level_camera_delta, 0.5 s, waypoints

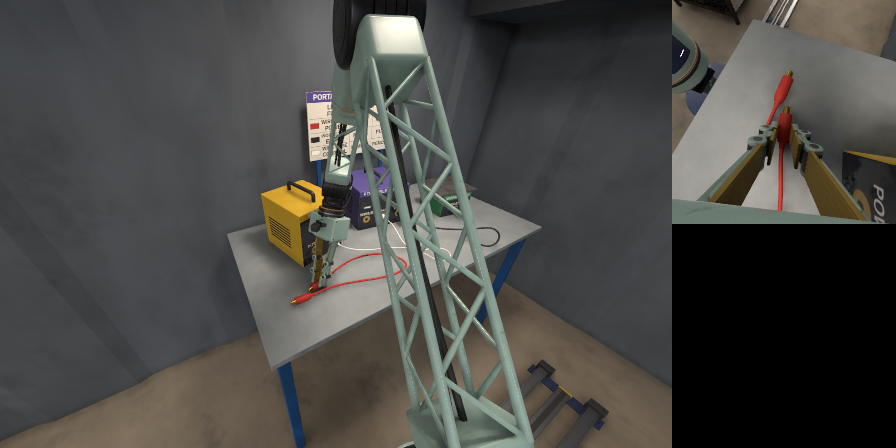R -59 645 646, -17 93 -32, -71 11 70, 23. Base. Camera 678, 0 54 84, 100 0 0

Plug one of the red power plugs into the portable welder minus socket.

R528426531502527501477 B500500500
